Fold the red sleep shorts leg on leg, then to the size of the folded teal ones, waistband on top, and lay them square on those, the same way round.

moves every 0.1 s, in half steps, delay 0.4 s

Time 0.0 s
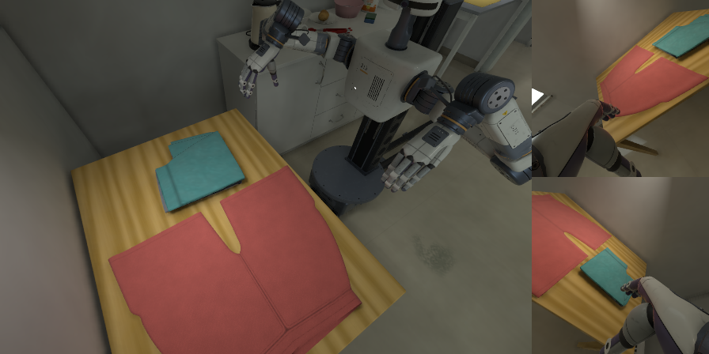C552 R497617438500600500417500444096t515488623i521606624m504606625r487607622l472604602e505610524 L587619351500600500583500556096t515512623i521394624m504394625r487393622l472396602e672622362

hold
B505500504
B516500515
B532499530
B547498543
B557497552
B559495555
B556493553
B547492545
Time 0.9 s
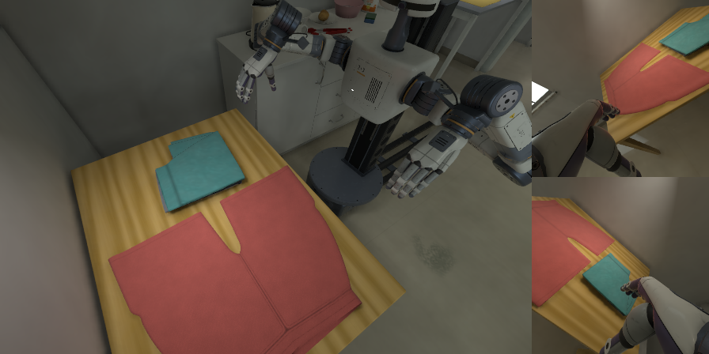C552 R494617427500600500421500439096t515488623i521606624m504606625r487607622l472604602e499610515 L588618345500600500579501561096t515512623i521394624m504394625r487393622l472396602e672622360

B534493534
B519495520
hold
hold
hold
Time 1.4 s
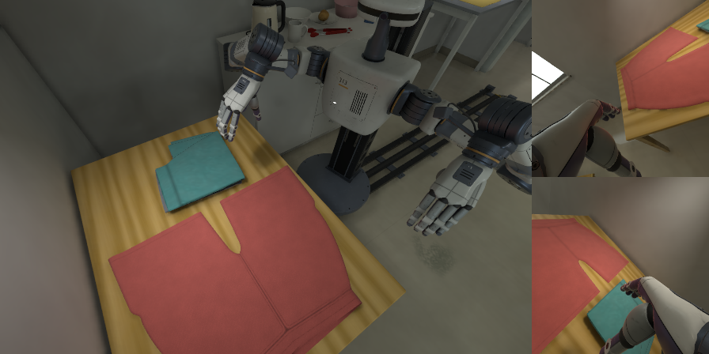C552 R484618385500600500434500425096t515488623i521606624m504606625r487607622l472604602e472610471 L592619323500600500566500575096t515512623i521394624m504394625r487393622l472396602e673622354

hold
hold
hold
hold
hold
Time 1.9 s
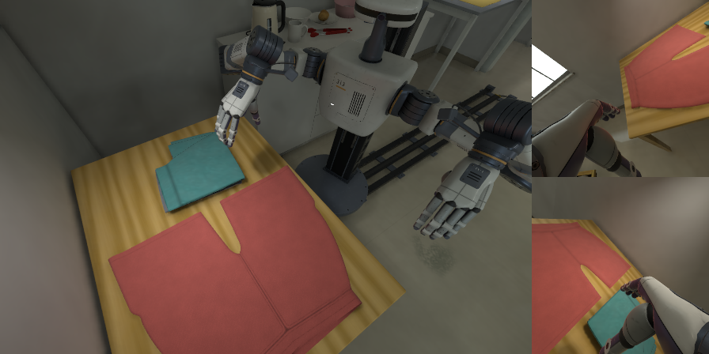C552 R485617384500600500434500425096t515488623i521606624m504606625r487607622l472604602e471610469 L593619323500600500566500575096t515512623i521394624m504394625r487393622l472396602e673622354

hold
R509506501500502500500t500505501i500495501m500494500r500494500l500496502 L490506491500502500500t500495501i500505501m500506500r500506500l500504502
R520514502500504500500t500512501i500488501m500488500r500488500l500491505e501492502 L480510482500504500500t500489501i500512501m500512500r500512500l500509505
R529522501500506500500t500512501i500486501m500488500r500488500e500488506 L470516474500506500500t500488501i500514501m500512500r500512500
R533524501500506500500t500512500i500489500m500488500r500488500l500494503e502486504 L465518469500508500500t500487500i500511500m500512500r500512500l500506503
R536528502500506500500t500512500i500489500m500488500r500488500l501491503e503488501 L464522465500508500500t500488500i500511500m500512500r500512500l501509503
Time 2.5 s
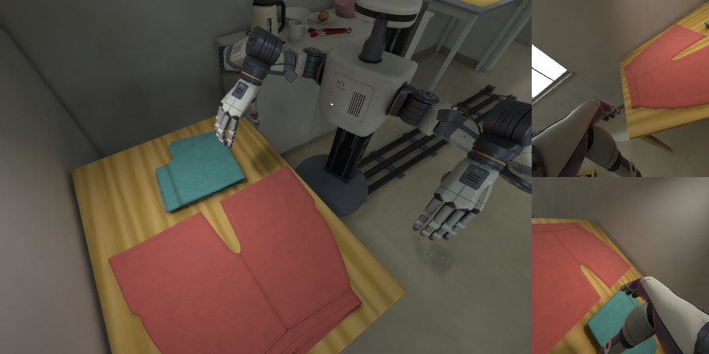C552 R485617384500600500434500425096t515488623i521606624m504606625r487607622l472604602e471610469 L593619323500600500566500575096t515512623i521394624m504394625r487393622l472396602e673622354

R538530504500508500500t500512500i500489500m500488500r500488500l501490502e504484500 L461524464500508500500t500488500i500511500m500512500r500512500l501510502
R538534504500508500500t500512500i500489500m500488500r500489500l500488501e505490496 L459530463500508500500t500489500i500511500m500512500r500511500l500512501
R541536505500508500500t500510500i500496500m500498500r500495500e506498489 L456532462498508501500t500489500i500504500m500502500r500505500l500507500
R543540504500508500500t500501500i500497500m500496500r500496500e506496489 L455536460498508501500t500498500i500503500m500504500r500504500
R543542504500508500500t500503499i500496499l500498500e507492491 L456538462498508501500t500498500i500504500l500503500
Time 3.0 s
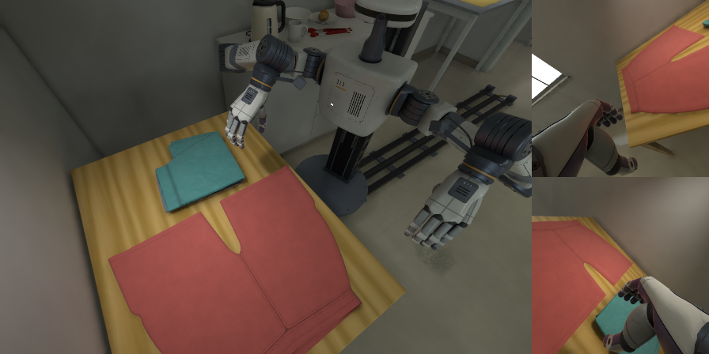C552 R492623384500600500431500428063t515508624i521585626m504586625r488586622l473590609e471607469 L585623316500600500570500572063t515492624i521415626m504414625r488414622l472410609e667623351

R541544505499508498500t501517497i500488498m500492499l500498500e508494488 L454540463500508500500t501484497i500512498m500508499l500502500
R538546504500508500500t500506499i500496499m500498499e505502487 L455544465500508500500t500500499i500501500m500501500
R536548504502508499500t500495501i500504501m500501500e507498486 L455546465500508500500t500504500i500496500
R536548504502508499500e510488487 L458548466498508501500
R535548505500508500500t500494501e509494485 L458548468498506501500
